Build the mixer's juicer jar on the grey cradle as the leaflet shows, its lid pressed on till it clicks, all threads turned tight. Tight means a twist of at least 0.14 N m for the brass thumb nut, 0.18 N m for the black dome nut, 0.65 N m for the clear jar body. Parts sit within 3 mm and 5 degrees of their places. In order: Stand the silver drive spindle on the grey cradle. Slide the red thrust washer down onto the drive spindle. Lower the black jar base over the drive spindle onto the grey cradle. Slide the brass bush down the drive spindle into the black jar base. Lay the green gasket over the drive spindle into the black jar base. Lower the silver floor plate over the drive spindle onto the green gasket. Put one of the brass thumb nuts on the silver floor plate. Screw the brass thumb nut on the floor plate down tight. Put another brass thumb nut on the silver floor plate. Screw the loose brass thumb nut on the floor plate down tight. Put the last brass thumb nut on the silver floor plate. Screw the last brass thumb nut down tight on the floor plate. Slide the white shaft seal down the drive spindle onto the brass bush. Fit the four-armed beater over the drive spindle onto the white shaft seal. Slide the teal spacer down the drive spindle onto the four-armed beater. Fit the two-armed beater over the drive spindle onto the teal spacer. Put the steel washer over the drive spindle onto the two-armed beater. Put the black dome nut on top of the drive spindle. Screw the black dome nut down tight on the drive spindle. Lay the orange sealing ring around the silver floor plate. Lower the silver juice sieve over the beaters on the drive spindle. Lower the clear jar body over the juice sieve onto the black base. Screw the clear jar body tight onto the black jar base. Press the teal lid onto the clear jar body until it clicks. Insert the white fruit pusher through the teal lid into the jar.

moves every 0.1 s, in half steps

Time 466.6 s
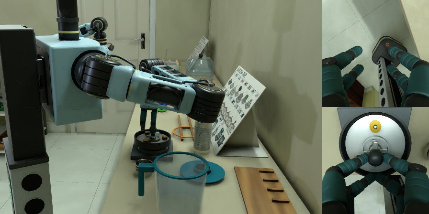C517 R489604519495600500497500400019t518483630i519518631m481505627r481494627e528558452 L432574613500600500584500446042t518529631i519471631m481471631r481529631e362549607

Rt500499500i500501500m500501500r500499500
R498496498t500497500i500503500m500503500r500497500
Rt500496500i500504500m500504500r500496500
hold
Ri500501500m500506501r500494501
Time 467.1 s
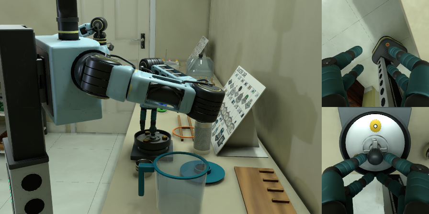C517 R489603519495600500498500400028t519478630i519522631m481510627r481490627e528558452 L432574613500600500584500446042t518529631i519471631m481471631r481529631e362549607

Ri500501500m500509502r500491502
Rm500510503r500490503
R498496498t500499501m500509503r500492503
R498494498m500506502r500494502
Rm500504501
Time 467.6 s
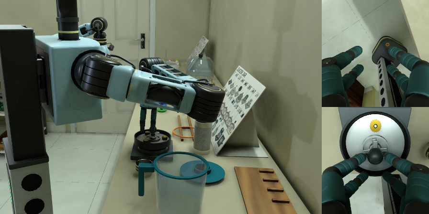C517 R489603519495600500498500400029t519477631i519523631m481520630r481479630e528558452 L432574613500600500584500446042t518529631i519471631m481471631r481529631e362549607

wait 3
Rt500501500i500499500m500499500
Rt500505499i500494499m500494499r500505499
Rt500505500i500495500m500496500r500504500
Rt500505500i500495500m500496500
R498498498t500501500i500501500m500497501r500503501
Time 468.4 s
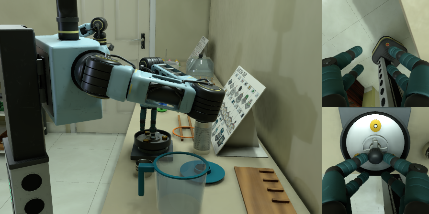C517 R489602519495600500498500400022t519481631i519520631m481518631r481481630e528558452 L432574613500600500584500446042t518529631i519471631m481471631r481529631e362549607

Rt500501500i500499500m500499501r500501501
Rt500510496i500485494m500488495r500513495
Rt500518492i500472487m500476488r500524488
R498500498t500521491i500469485m500474486r500526486
R500506498500504500500t500518492i500473487m500485492r500515492
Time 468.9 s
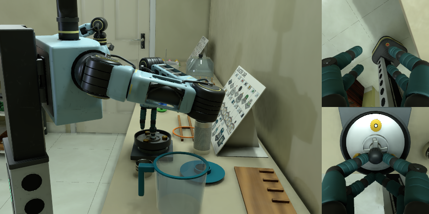C517 R489603519495600500498500400018t519483630i519518630m481505626r481494626e528558452 L432574613500600500584500446042t518529631i519471631m481471631r481529631e362549607

R500512498500510500500t500517493i500474488m500488494r500511494
R502518502500532500500t500516494i500476490m500490496r500510496
R501520504500554500500t500515495i500477490m500491496r500509496
R503520507500574500500t500514495i500478491m500492496r500508497
R504516509502586500500i500478491
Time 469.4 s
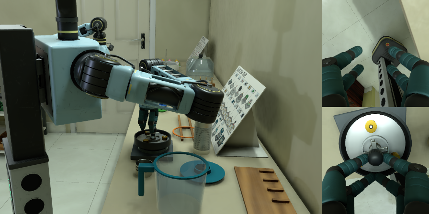C517 R489604520496600501474500403018t518483630i519518630m481505627r481494627e528559452 L432574613500600500584500446042t518529631i519471631m481471631r481529631e362549607

R506512509502588502500t501513495i500479492m500493497r500507497
R507512508502586502500t501513496i500480492m500494497r500506497
R509510504500578502500t501512496i500481493m500495497
R510506500500570500500r500505497
R509506498500558500500t501511497m500495498r500505498
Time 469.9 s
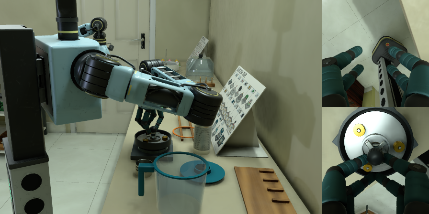C517 R491605523497600504427500432017t517484630i519517630m481506627r481494627e527561453 L432574613500600500584499446042t518529631i519471631m481471631r481529631e362549607

R507506495500546502500i499483494r500504498
R504506493500530502500i499483493m500496498
R502506492t502511496i499483494
Ri499484494m500497498r500503498
Rt501511496i499485495m500497499r500503499
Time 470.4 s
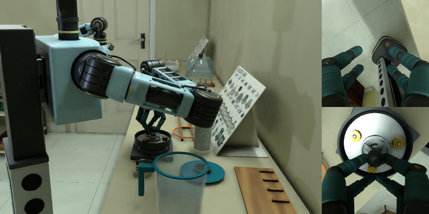C517 R492605523498600504415500448018t518482631i519517630m481506627r481493627e527562453 L432574613500600500584500446042t518529631i519471631m481471631r481529631e362549607

Ri499486495r500502499
Ri499485495r500503499
R499498494t501512496i498484494m500496498
R499488494i498485494
R499484494t500506498i499492498m500498499r500502499
R501484496t499500500i500499500m500501500r500500499
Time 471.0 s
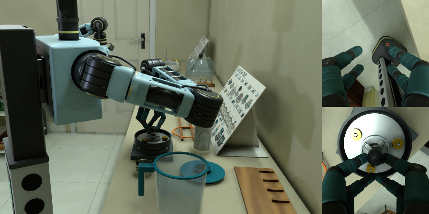C517 R492604522497600504414500448020t518482631i519518631m481506627r481493627e527562453 L433574613500600500584500446042t518529631i519471631m481471631r481529631e362549607

Rt500498500i500502500m500503500r500498500
Rt500496500i500503499m500504500r500496500
Rt500496500i500504500m500505501r500495501
Ri500503500
Rt500499500i500501500m500509502r500492502
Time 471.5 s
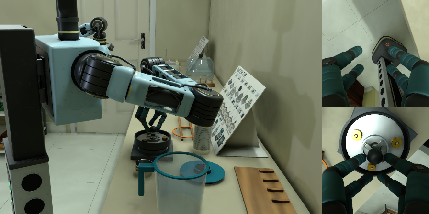C517 R492603523497600504414500449029t518477631i519522631m481512628r481488628e527561453 L432574613500600500584500446042t518529631i519471631m481471631r481529631e362549607

Ri500501500m500509503r500491503
R495500495500474500500m500509502r500491503
R490498490500426500500m500506502
R487496483500382500500t501503499i500497499m500499500r500501500
R488496479502356500500t501506498i500492498m500492498r500508498
